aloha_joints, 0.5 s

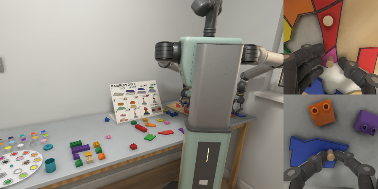R joints 79 68 -112 92 -55 -4 69, 464 -450 29, 4 5 -100, 72 69 6, 7, tips 0 -13 145, 23 94 137, 0 12 147, -23 94 136. L joints 75 -1 -103 56 -69 -3 43, 558 -39 35, -2 -6 -100, 26 96 -6, 25, tips 0 21 145, 23 -19 146, 0 -21 147, -23 -19 147. Torso joints 780. Base. Camera -989 345 608, 95 1 -30, 2 -100 3
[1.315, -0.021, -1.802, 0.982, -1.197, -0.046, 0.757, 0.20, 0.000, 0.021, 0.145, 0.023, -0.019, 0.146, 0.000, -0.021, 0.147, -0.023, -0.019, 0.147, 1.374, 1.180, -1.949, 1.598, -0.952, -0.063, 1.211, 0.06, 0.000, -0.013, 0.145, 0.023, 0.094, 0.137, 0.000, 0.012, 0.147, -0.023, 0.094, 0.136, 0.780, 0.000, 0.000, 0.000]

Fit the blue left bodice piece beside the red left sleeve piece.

[1.378, 0.086, -1.746, 1.232, -1.275, -0.080, 0.885, 0.19, 0.000, 0.021, 0.145, 0.023, -0.020, 0.146, 0.000, -0.020, 0.147, -0.023, -0.019, 0.146, 1.464, 1.189, -1.894, 1.638, -1.098, -0.048, 1.246, 0.00, 0.000, -0.006, 0.143, 0.023, 0.091, 0.139, 0.000, 0.001, 0.143, -0.023, 0.089, 0.140, 0.783, 0.000, 0.000, 0.000]
